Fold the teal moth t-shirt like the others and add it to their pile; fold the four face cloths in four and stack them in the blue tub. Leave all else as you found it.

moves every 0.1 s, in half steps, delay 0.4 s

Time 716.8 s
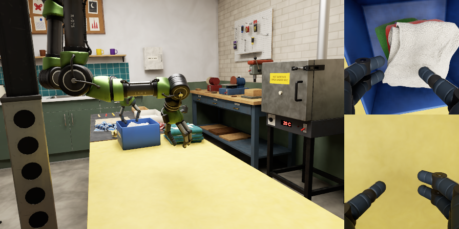C510 R504571497523597507572488431045t500469646i512531646m488530647e419505464 L435571620510599503598490517048t500533646i512468647m488468647e362504546

L498498499
hold
L498500499
L498504499
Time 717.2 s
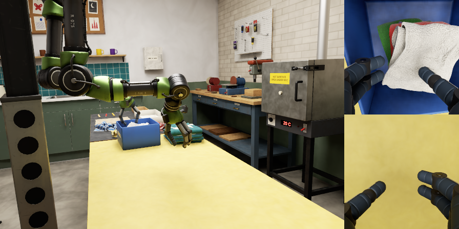C510 R504571497523597507572488431045t500469646i512531646m488530647e419505464 L435572620510599503597490521048t500533646i512468647m488468647e362503546

L497508501
L497512501
L497514501
L497516501
L497516501
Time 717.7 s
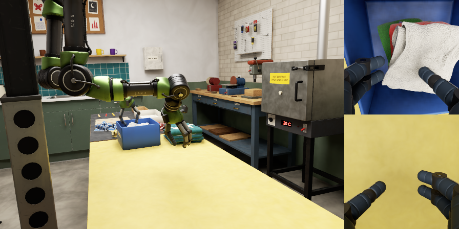C510 R503571497523597507572488431045t500469646i512531646m488530647e419505464 L435573620510599503597490521048t500533646i512468647m488468647e362503546

L497516501
L497514501
L497516501
L498516499
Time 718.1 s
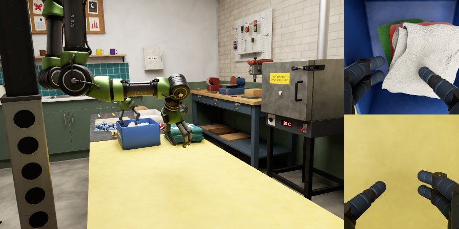C510 R503571497523597507572488431045t500469646i512531646m488530647e419505464 L435575620510599503597490521048t500533646i512468647m488468647e362504546

L498514499
L498512499
L497508501
hold
